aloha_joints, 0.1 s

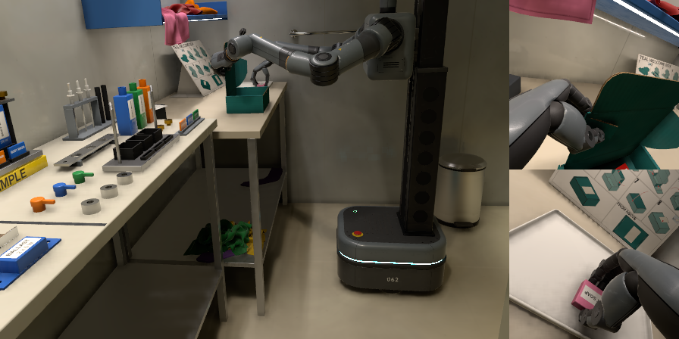R joints 32 57 -9 66 61 -63 -5, 657 -550 820, 0 2 -100, 100 -2 0, 38, tips 17 16 123, 26 70 124, 6 70 124, -15 70 121. L joints 50 53 -36 95 81 -43 56, 699 83 987, -1 -82 -57, -100 3 -2, 1, tips 16 -33 123, 24 -51 124, 6 -50 123, -13 -51 120. Torso joints 546. Base. Camera 263 1885 1187, 17 -93 -33, -98 -17 -5
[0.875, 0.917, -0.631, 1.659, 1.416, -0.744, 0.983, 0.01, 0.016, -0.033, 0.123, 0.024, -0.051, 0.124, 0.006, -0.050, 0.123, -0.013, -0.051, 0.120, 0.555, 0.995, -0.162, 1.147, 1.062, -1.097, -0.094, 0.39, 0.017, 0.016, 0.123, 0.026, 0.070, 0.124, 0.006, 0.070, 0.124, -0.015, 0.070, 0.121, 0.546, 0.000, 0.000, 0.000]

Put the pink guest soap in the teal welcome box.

[0.878, 0.915, -0.633, 1.656, 1.412, -0.744, 0.985, 0.00, 0.018, -0.057, 0.115, 0.023, -0.037, 0.117, 0.006, -0.037, 0.114, -0.013, -0.049, 0.119, 0.552, 0.993, -0.161, 1.146, 1.062, -1.091, -0.096, 0.23, 0.018, 0.030, 0.122, 0.025, 0.063, 0.123, 0.006, 0.067, 0.124, -0.015, 0.068, 0.120, 0.546, 0.000, 0.000, 0.000]
